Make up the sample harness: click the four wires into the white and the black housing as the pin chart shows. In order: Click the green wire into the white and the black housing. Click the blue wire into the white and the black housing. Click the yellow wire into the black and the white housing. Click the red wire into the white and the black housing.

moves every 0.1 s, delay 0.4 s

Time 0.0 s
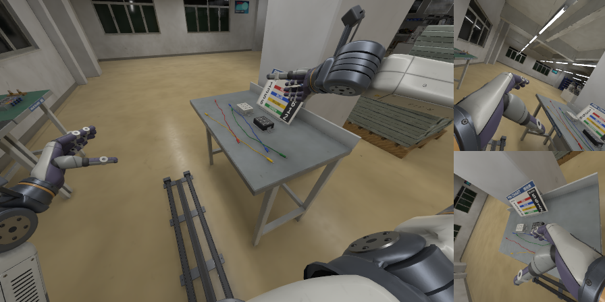C541 R542536374430524568571540558096t515488623i521606624m504606625r487607622l472604602e625530284 L414564328557523579568541440096t515512623i521394624m504394625r487393622l472396602e412631226 E476540

hold
R500499500 L500499500
R500495500e500496500 L500496500e500496500
R500490500e500491500 L500491500e500490500
R500485500e500485500 L500485500e500485499
R500482500e500481500 L500481500e500481499
R500477500e500477500 L500477500e500477501
R500473500e499473499 L500473500e499475503
R500471500e499473499 L500471500e498475504
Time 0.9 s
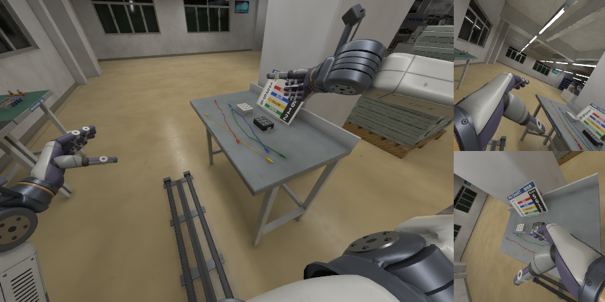C541 R542536374430524568571540558096t515488623i521606624m504606625r487607622l472604602e625530284 L414564328557523579568541440096t515512623i521394624m504394625r487393622l472396602e412631226 E476540

R500474500e500475499 L500474500e499476502
R500475500e500476500 L500475500e499476501
R500478500e500477500 L500478500e501477499
R500477500e500477500 L500477500e500476499
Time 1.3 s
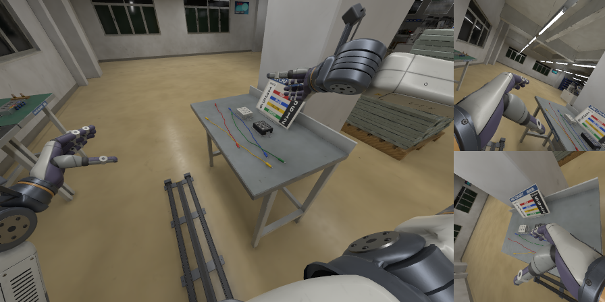C541 R542536374430524568571540558096t515488623i521606624m504606625r487607622l472604602e625528284 L414564328557523579568541439096t515512623i521394624m504394625r487393622l472396602e412630227 E476540

R500477500e500476500 L500477500e500476499
R500476500e500476500 L500476500e500476500
R500477500e500476500 L500476500e500476500
R500476500e500476500 L500475500e500476500
